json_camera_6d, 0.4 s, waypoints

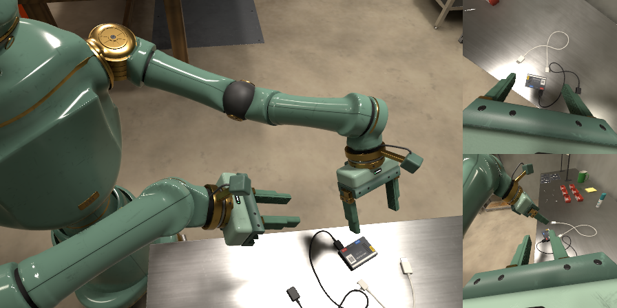R 96 97 567, 90 11 42, 21 74 -64, 36. L 284 122 653, 27 90 35, -88 38 -30, 93. Camera 765, -1 -59 -80
{"right": {"position": [0.096, 0.097, 0.567], "rotation": [0.378, -0.668, -0.642, 0.213, 0.737, -0.642], "gripper": 0.036}, "left": {"position": [0.284, 0.122, 0.653], "rotation": [0.399, 0.226, -0.889, -0.876, 0.382, -0.296], "gripper": 0.093}}

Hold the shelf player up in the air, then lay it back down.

{"right": {"position": [0.095, 0.148, 0.638], "rotation": [0.377, -0.668, -0.641, 0.213, 0.736, -0.642], "gripper": 0.036}, "left": {"position": [0.285, 0.170, 0.723], "rotation": [0.395, 0.220, -0.892, -0.875, 0.386, -0.292], "gripper": 0.093}}
